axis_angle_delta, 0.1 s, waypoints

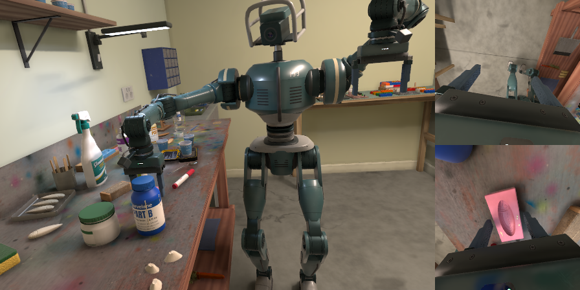R 580 -387 27, 0 0 -100, 13 -99 0, 67. L 416 274 270, 0 0 -100, 0 -100 0, 110. Base. Camera 1269 13 392, -93 -23 -29, -21 97 -10

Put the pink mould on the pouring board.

right position: 0.0 0.0 -0.2; rotation: -0.58 -0.81 -0.03 0.5; gripper: 6.4
left position: 0.0 0.0 0.0
base: 0.0 0.0 0.0
